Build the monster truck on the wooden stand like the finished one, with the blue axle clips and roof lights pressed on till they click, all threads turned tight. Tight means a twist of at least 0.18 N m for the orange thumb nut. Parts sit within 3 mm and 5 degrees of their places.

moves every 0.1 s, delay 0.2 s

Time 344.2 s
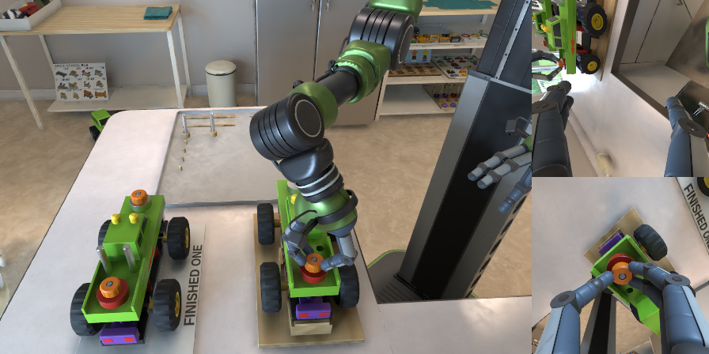C539 R520622352497600502417496555018t500483643i512519645m488518645e554562434 L607618389434572477568569524126t500575645i512426647m488426647e712577425

R500503503500523499500
R500503503500523500500
R501503503500523500500
R500503503500523500500
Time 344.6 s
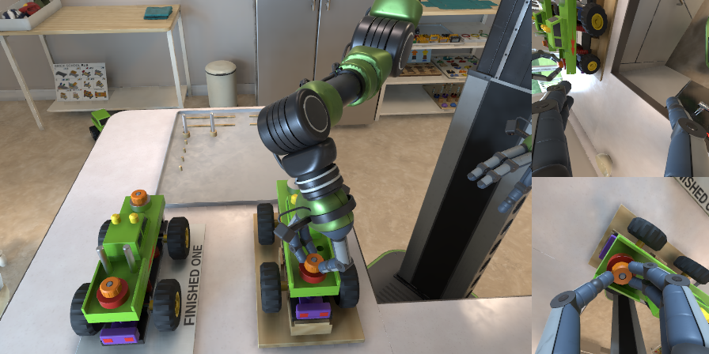C539 R520622352498600503435496576018t500483643i512519645m488517645e556566437 L607618388434572477568569524126t500575645i512426647m488426647e712577425

R500503503500523500500
R500503503500524500500
R500503503500524500500
R500503503500523500500
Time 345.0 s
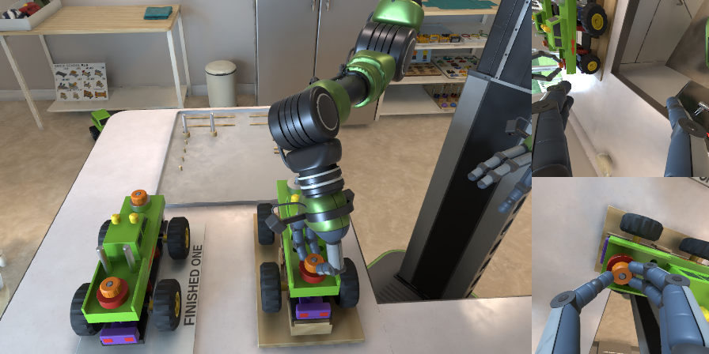C539 R520622352499600504459496591018t500483643i512519645m488517645e559569440 L607618388434572477568569524126t500575645i512426647m488426647e712577425

R501503503500523500500
R501503503500523500500
R500503503500523500500
R500503503500523500500
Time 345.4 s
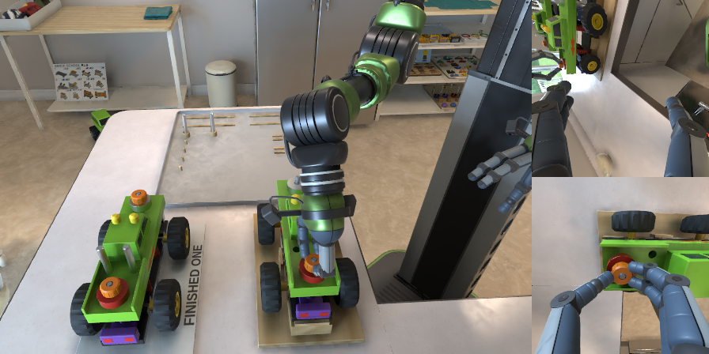C539 R520622352500600504486496599018t500483643i512519645m488517645e561572442 L607618388434572477568569524126t500575645i512426647m488426647e712577425

R501503504500523500500
R501503504500522500500
R501503503500516500500
hold
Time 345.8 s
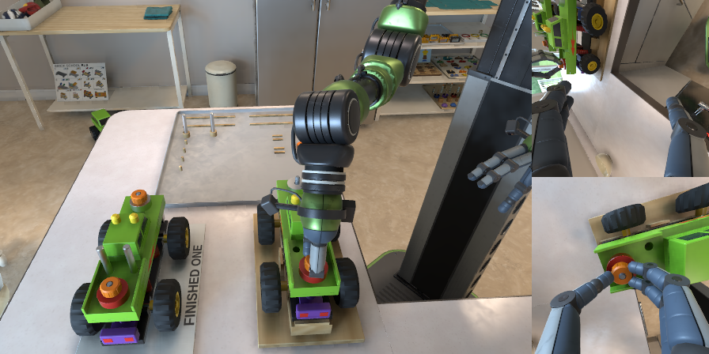C539 R519622352501600504513496599018t500483643i512519645m488517645e563573443 L607618388434572477568569524126t500575645i512426647m488426647e712577425

hold
hold
hold
R501500503t500519491i500482494m500482493
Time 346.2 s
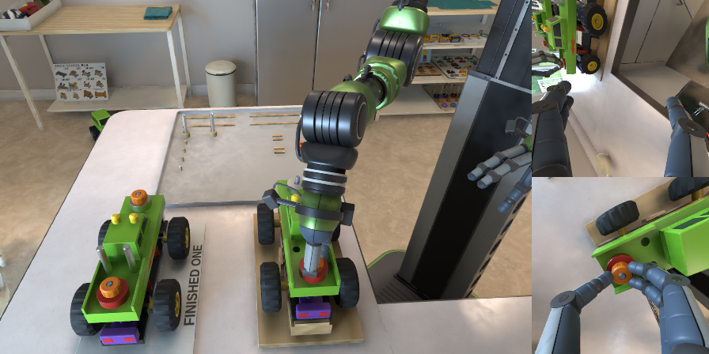C539 R519622352501600504527496596018t500483643i512519645m488517645e564574443 L607618388434572477568569524126t500575645i512426647m488426647e712577425

R502498502t500499500i500499500m500499500
R502498502t500499500i500501500m500501500
Rt500499500i500503500m500503500
hold
R501499502500496500500
R501499502500476500500
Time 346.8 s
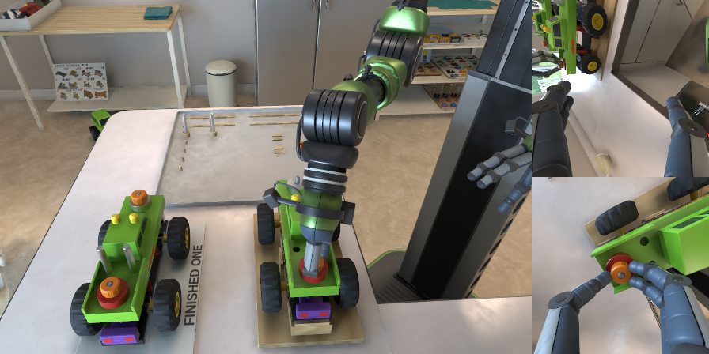C539 R520621352502600504527496596023t500480643i512521646m488519646e565574443 L607618389435572477568569524126t500575645i512426647m488426647e712577425

R501499502500453500500
R501499501499436500500
R501499501499434499500t500496502i500498501m500499501
R500498501499451499500
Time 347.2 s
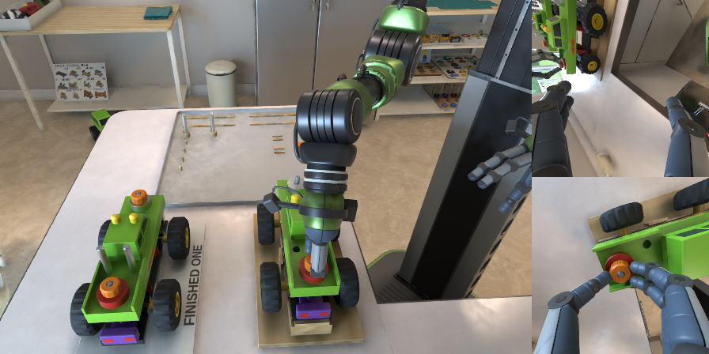C539 R520621352500600505503495600025t500479643i512522645m488520646e563573442 L607618388434572477568569524126t500575645i512426647m488426647e712577425

R501498501499471499500i500500501m500501501
R501499501t500516495i500489496m500489496
Rt500532484i500476489m500476489
Rt500538476i500467484m500469484
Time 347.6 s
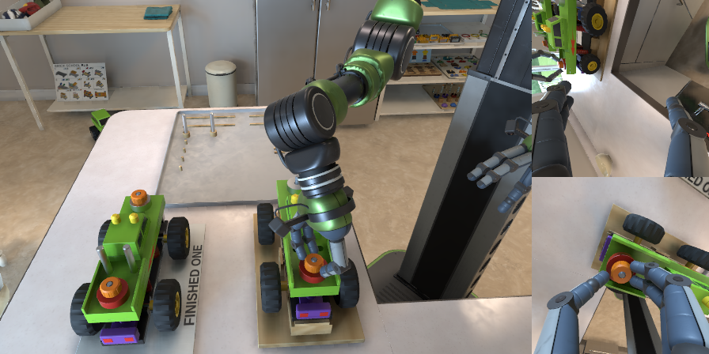C539 R520621352498600504443496582028t500476645i512522647m488520647e557568438 L607618388435572477568569524126t500575645i512426647m488426647e712577425

Rt500530482i500472487m500475488
Rt500528484i500472488m500476489
Rt500527486i500473489m500477490
Rt500526486i500474489
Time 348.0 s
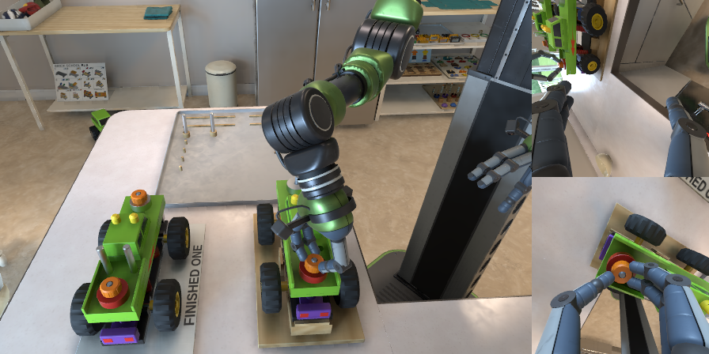C539 R520622352499600504441496580017t500484642i512520646m488516645e557567438 L607618388434572477568569524126t500575645i512426647m488426647e713577425

Rt500525488m500478491
R499498501i500475490m500479491
Rt500524488
Rt500524489i500477491m500480492
Rt500523489m500481492
Rt500522490i500478492m500482493
Rt500521490i500479492
R501499501499504501500t500531482i500470486m500474487
R501501500499511501500t500535478i500467484m500470485
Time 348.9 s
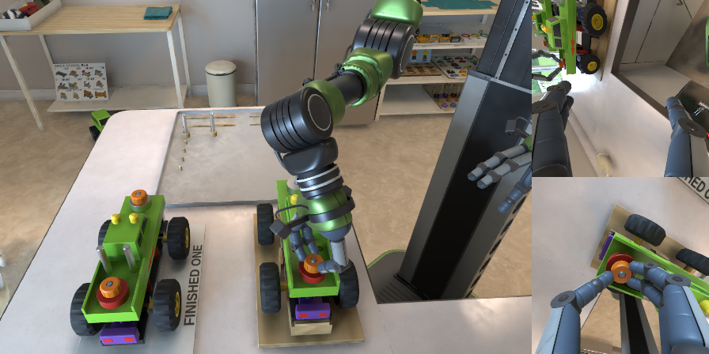C539 R520621352499600504441496581018t500483643i512520646m488516645e557567438 L607618388434572477568569524126t500575645i512426647m488426647e712577425

R501503500499517501500t500536477i500466483m500469484
R501504501499520500500
R500504501499521500500
R500504501499521500500
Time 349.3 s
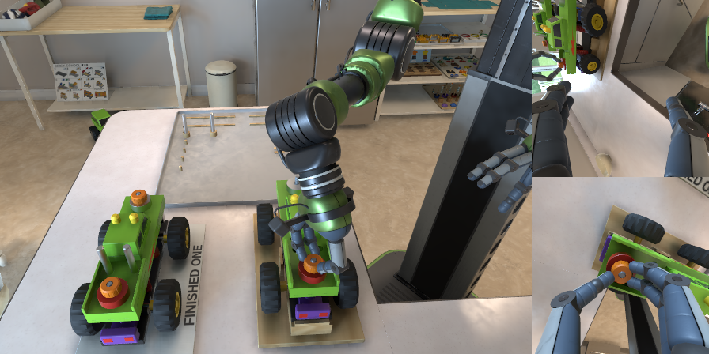C539 R520622352498600503450496586017t500484643i512520646m488516645e558569439 L607618389434572477568569524126t500575645i512426647m488426647e712577425

R500504501500519500500
R500504501500515500500
R500500501500498500500
hold
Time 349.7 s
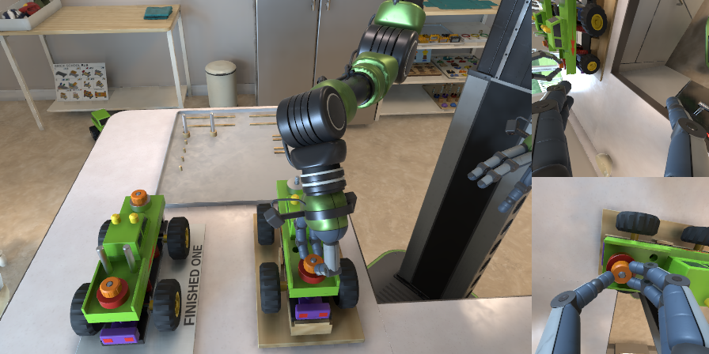C539 R520622352498600503472497596017t500484643i512520646m488516645e560571441 L607618389434572477568569524126t500575645i512426647m488426647e712577425

hold
R500500501
hold
hold
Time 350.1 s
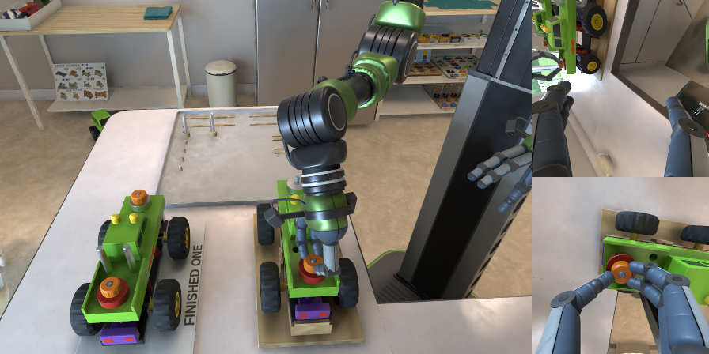C539 R520622352498600503470496595017t500484643i512520646m488515645e560571441 L607618388435572477568569524126t500575645i512426647m488426647e712577425

R500501501499502499500
R500503502500504499500
R500504502500506499500
R500505502500507499500
R500505502500508500500
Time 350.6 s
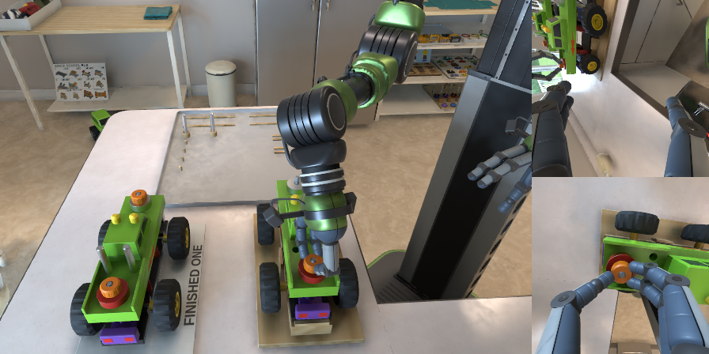C539 R520622352499600503472497596017t500484643i512520646m488515645e560571441 L607618389434572477568569524126t500575645i512426647m488426647e712577425

R500505502500507500500
R500505502500505500500
hold
hold
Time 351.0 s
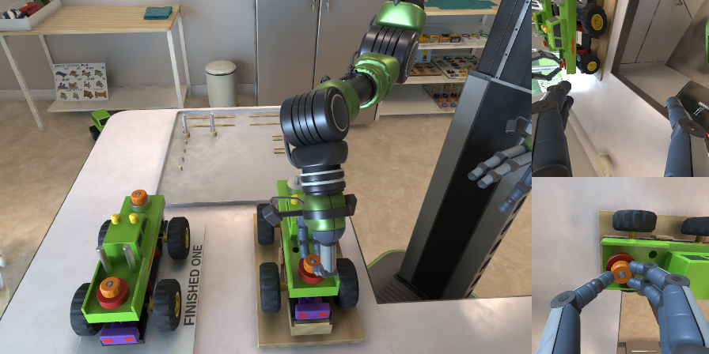C539 R520622352499600503481497598017t500484643i512519646m488516645e561572441 L607618389434572477568569524126t500575645i512426647m488426647e712577425

hold
R500502501t500519491i500481493m500483493
R500500501499500500500t500501500i500499500m500499500
Rt500499500i500501500m500501500
Rt500498500i500502500m500502500
Rt500497500i500503500m500502500
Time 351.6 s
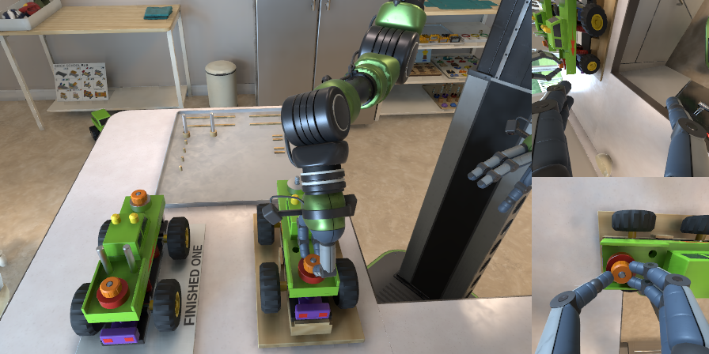C539 R520622352499600503481497598020t500482643i512521646m488517646e561572441 L607618389434572477568569524126t500575645i512426647m488426647e712577425

R501498501i500502500
R501486502
R501472504t500501500
R501459515500501500500t500501500m500501500
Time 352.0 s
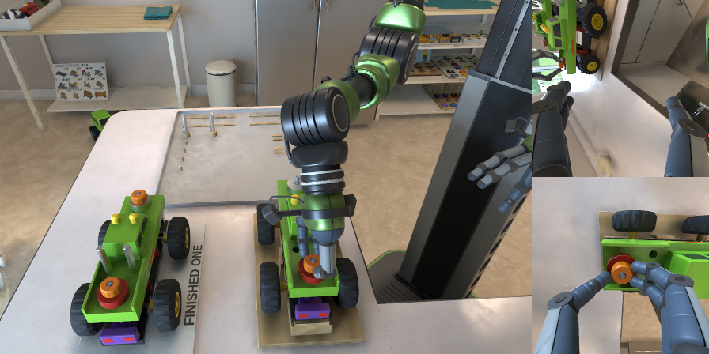C539 R520621352499600503482497598026t500479643i512524646m488520646e561572442 L607618388434572477568569524126t500575645i512426647m488426647e712577425

R502455528500502500500t500498501i500501500m500504500
R503466545500503500500t500496502m500505501
R503482558501505500500t500495502
R503497567501505500500i500501500
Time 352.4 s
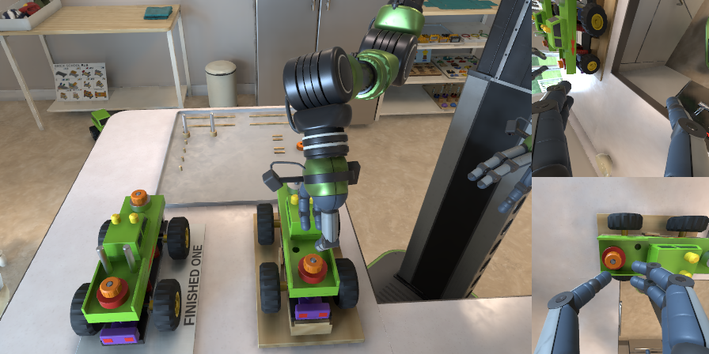C539 R520608357499600502483498599027t500479644i512524646m488522646e561574444 L607618388434572477568569524126t500575645i512426647m488426647e712577425

R503505569501506500500
R503508569501505499500t500498500m500501500
R503509569501506499500t500499500
R503509568501505499500
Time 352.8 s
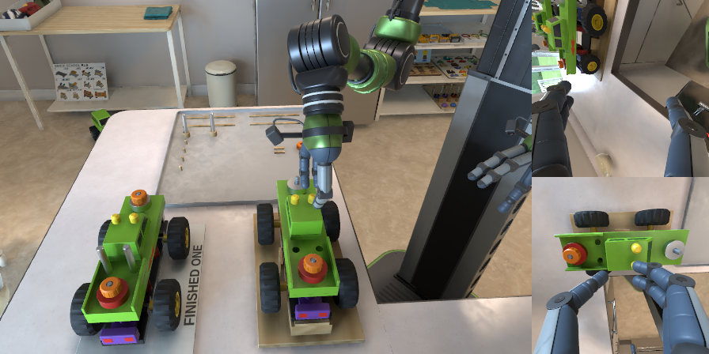C539 R521607383499600502490498599034t500474645i512525646m488525647e568585462 L607618389434572477568569524126t500575645i512426647m488426647e712577425

R504509568501506500500
R504508568501505500500
R504508568500505500500
R504508568500505500500
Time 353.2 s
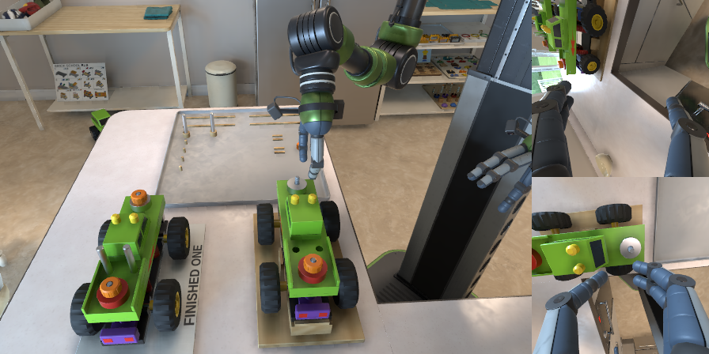C539 R522610403499600502496498600034t500474645i512525646m488525647e574590474 L607618389434572477568569524126t500575645i512426647m488426647e712577425

R504508567501506500500
R504508567501506500500
R503508567501506499500
R503508567501505500500
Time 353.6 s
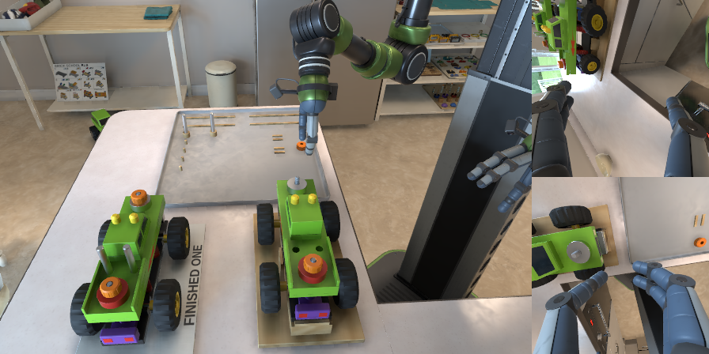C539 R523612427500600502503498600034t500474645i512525646m488525647e585593488 L607618389434572477568569524126t500575645i512426647m488426647e712577425

R503508566501505500500
R504508567501505500500
R504509567501505500500
R504509567501505500500
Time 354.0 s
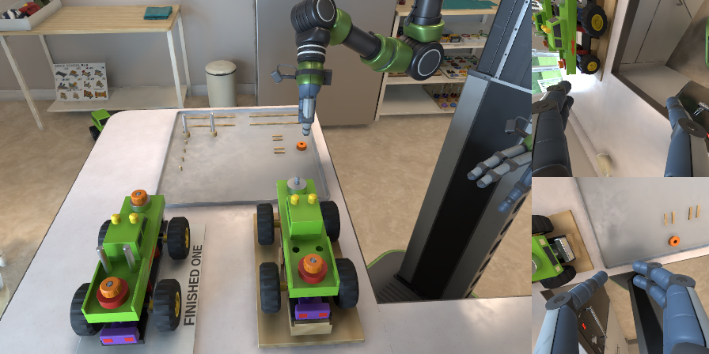C539 R523615451500600502509498600034t500474645i512525646m488525647e597593496 L607618389434572477568569524126t500575645i512426647m488426647e712577425

R503510566501505500500
R502516564501505500500
R502526559
R502540548
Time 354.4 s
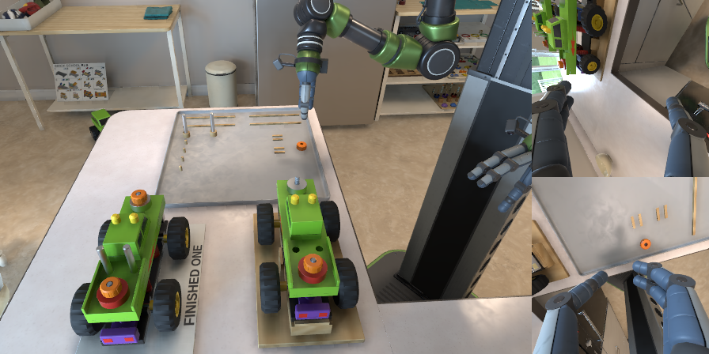C539 R525618474500600502515498599034t500474645i512525646m488525647e607592494 L607617389434572477568569524126t500575645i512426647m488426647e712577425

R501552535501498500500
R501561520501496500500
R500563509501495500500
R501555502501495500500
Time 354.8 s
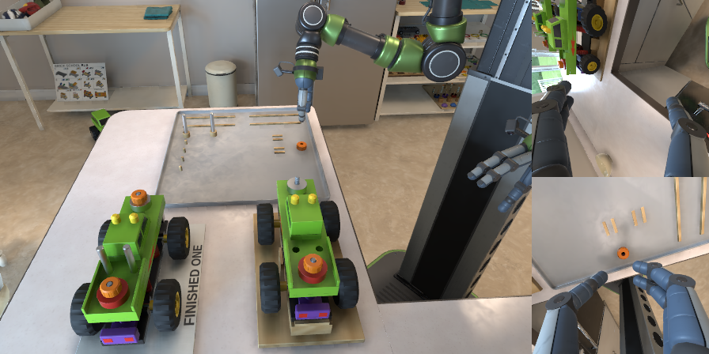C539 R525633490500600502516498599034t500474645i512525646m488525647e611591489 L607617389434572477568569524126t500575645i512426647m488426647e712577425

R500543500501496500500
R500525500
R500511500
hold
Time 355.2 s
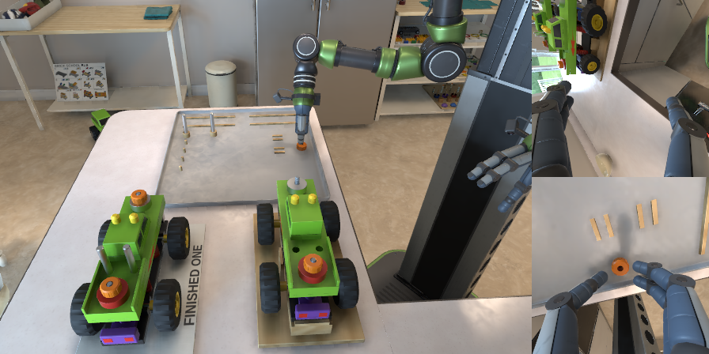C539 R525651491501600503511497599034t500474645i512525646m488525647e611591489 L607617389434572477568569524126t500575645i512426647m488426647e712577425

R501500500
hold
hold
hold
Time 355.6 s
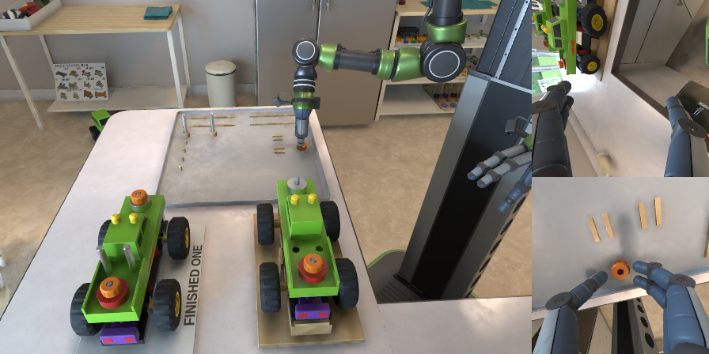C539 R525653491501600503510497599034t500474645i512525646m488525647e611591489 L607617389434572477568569524126t500575645i512426647m488426647e712577425

hold
R500500500
R500501499
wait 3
R502506500
R503511499
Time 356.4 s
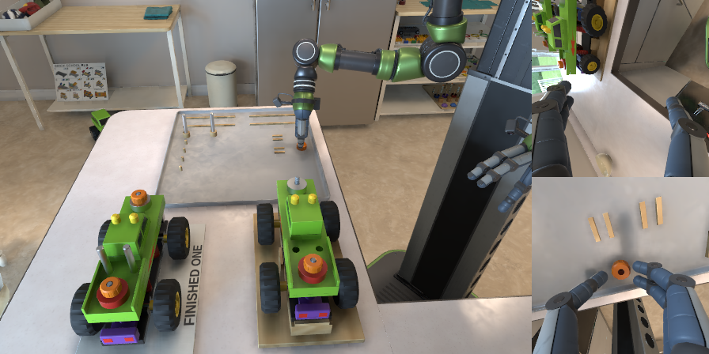C539 R525653491501600503510497599034t500474645i512525646m488525647e611591489 L607617389434572477568569524126t500575645i512426647m488426647e712577425

R503515499
R502514499
R501510500
hold
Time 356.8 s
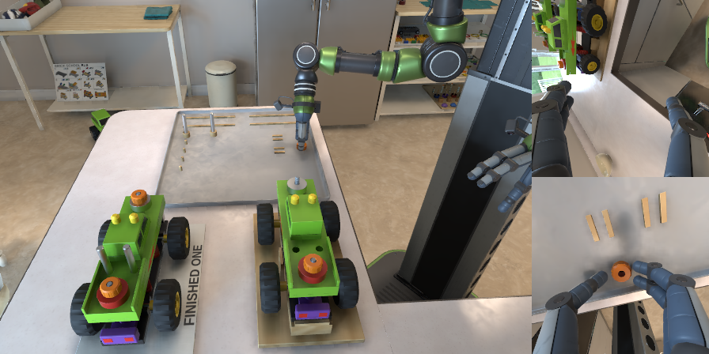C539 R526657491501600503510497599034t500474645i512525646m488525647e611591489 L607617389434572477568569524126t500575645i512426647m488426647e712577425

hold
Rt500503500i500497500m500496500
Rt500504500i500496500m500495500
Rm500495500
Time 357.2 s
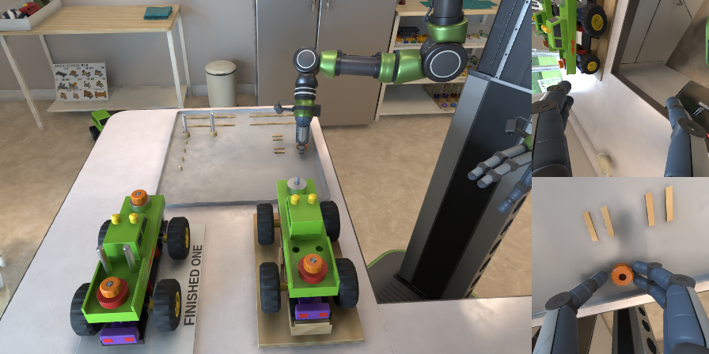C539 R526658491500600503510497599034t500474645i512525646m488525647e611591489 L607618389434572477568569524126t500575645i512426647m488426647e712577425

Rt500504500i500496500m500495500
Rt500505500i500496500m500495500
Ri500496500m500495500
Rt500499500i500496500m500495500
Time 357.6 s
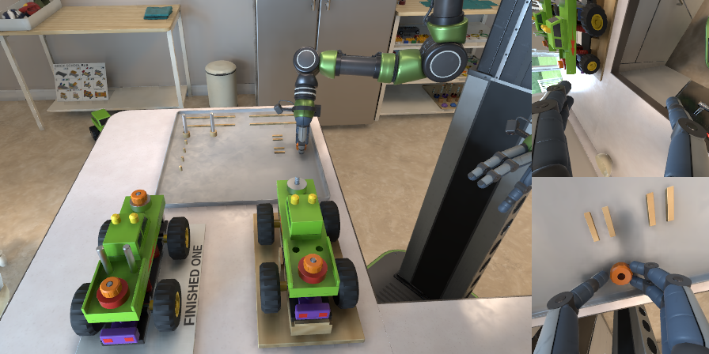C539 R526658490500600503510497599028t500475645i512521646m488519647e611591489 L607618389434572477568569524126t500575645i512426647m488426647e712577425

Rt500499500i500496501m500495500
Ri500496500m500498500
Ri500495500m500501500
Rt500501500i500499500m500498500
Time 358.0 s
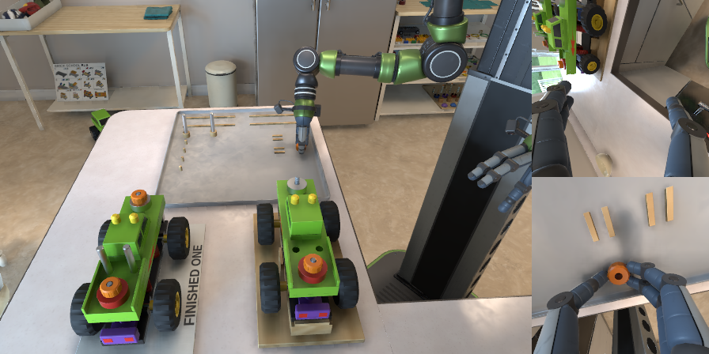C539 R526658491500600503510497599024t500474646i512516647m488514647e611591489 L607618389434572477568569524126t500575645i512426647m488426647e712577425

Rt500507498i500496498m500494498
Rt500512497i500493497m500491497
Rt500514495i500490496m500490496
Ri500491497
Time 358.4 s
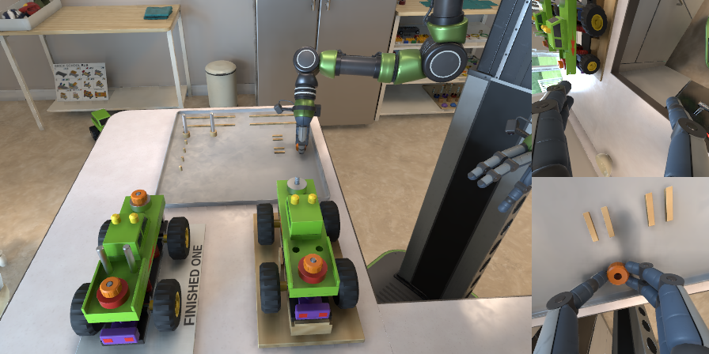C539 R526658490500600503510497599022t500475645i512515647m488513647e611591489 L607618389434572477568569524126t500575645i512426647m488426647e712577425

Rt500513496
hold
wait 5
R499493491500498500500
R498485480499496500500
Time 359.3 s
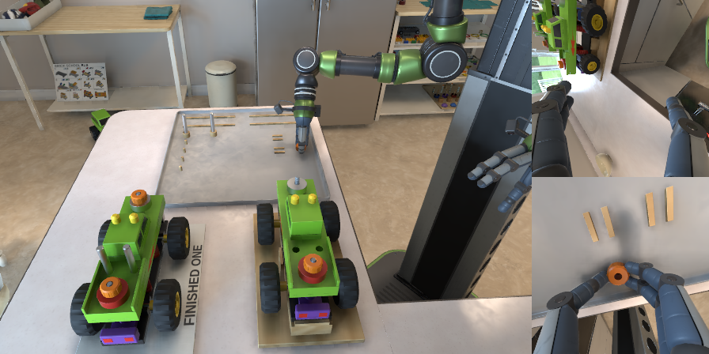C539 R526659490500600503510497599020t500476644i512515646m488512646e611591489 L607618389434572477568569524126t500575645i512426647m488426647e712577425

R496476465499493500500t500510497i500492497m500493497
R495471455500492500500t500508498i500493497m500494498
R494468448500491500500
R494467446500491500500t500509498i500492497m500493497
